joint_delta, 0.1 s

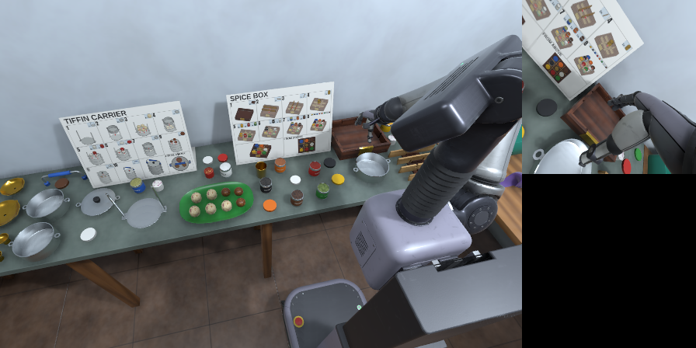R joints 152 19 6 118 73 14 -88, 510 -173 197, 0 0 -100, 100 0 0, 81, tips 13 -9 104, 20 87 105, 5 89 105, -8 34 55. Torso joints 755. Base. Camera -171 339 916, 61 -11 -78, -20 -98 -2

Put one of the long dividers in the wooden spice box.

R514573461521417506504479t500514501i500485501m500487500r500500500 B500500500
